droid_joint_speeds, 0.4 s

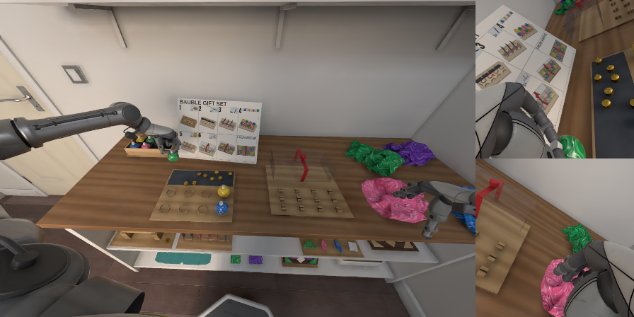R joints 52 108 -59 125 -106 45 -134, 477 -400 959, 0 0 -100, 100 0 0, 104, tips 9 -10 133, 25 112 135, 6 113 135, -11 113 131. L joints 45 88 -50 104 109 -48 -28, 599 445 913, -1 -1 -100, -67 74 -1, 0, tips 18 -39 122, 19 -63 123, 7 -47 70, -11 -45 62. Torso joints 667. Base. Head 14 42. Camera 135 20 1373, 72 18 -67, 24 -97 0

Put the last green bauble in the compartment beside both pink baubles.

[0.00, 0.00, 0.00, 0.00, 0.00, 0.00, 0.00, 0.00, 0.000, 0.000, 0.000, 0.000, 0.000, 0.000, 0.000, 0.000, 0.000, 0.000, 0.000, 0.000, 0.10, -0.13, -0.03, -0.65, -0.06, -0.06, 0.13, 1.00, 0.000, 0.000, 0.000, 0.000, 0.000, 0.000, 0.000, -0.002, -0.003, 0.000, -0.003, -0.002, 0.000, 0.000, 0.000, 0.000, 0.00, 0.00]
